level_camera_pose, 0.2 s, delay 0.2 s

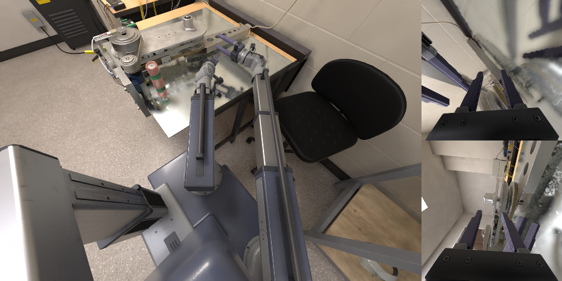R 44 417 776, -78 -10 62, -8 99 7, 45. L 25 506 770, 23 27 94, -54 84 -11, 40. Camera 1283, 0 89 45, 100 0 0
R511604444422490562492599507045 L506626443523527594446584489040

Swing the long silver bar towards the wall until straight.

done
